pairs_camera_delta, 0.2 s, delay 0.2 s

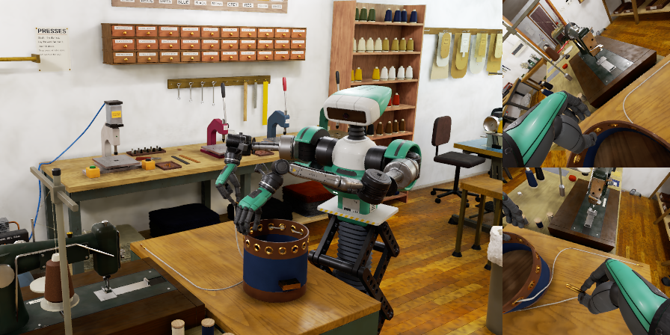R -59 122 1945, 42 90 8, -85 42 -33, 0, tips 16 36 124, 17 55 126, 7 45 63, -10 43 56, -22 42 51. L -9 195 1713, -3 97 25, 86 -11 51, 32, tips 15 -23 124, 21 -71 126, 4 -71 125, -12 -71 122, -28 -73 109. Base. Camera 1708, 2 -97 -25

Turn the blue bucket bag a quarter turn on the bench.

R: position x=+0 y=+0 z=+0 thumb thumb_x=+1 thumb_y=+10 thumb_z=-3 index index_x=+1 index_y=-11 index_z=-3 middle middle_x=+0 middle_y=+0 middle_z=+0 ring ring_x=+0 ring_y=-1 ring_z=+0 little little_x=+1 little_y=+0 little_z=+0 | L: position x=+0 y=+0 z=+0 grip=-1 thumb thumb_x=+0 thumb_y=+0 thumb_z=+0 index index_x=+0 index_y=+0 index_z=+0 middle middle_x=+0 middle_y=+0 middle_z=+0 ring ring_x=+0 ring_y=-1 ring_z=+0 little little_x=+0 little_y=+0 little_z=+0 | base forward=+0 left=+0 turn_left=+0.0
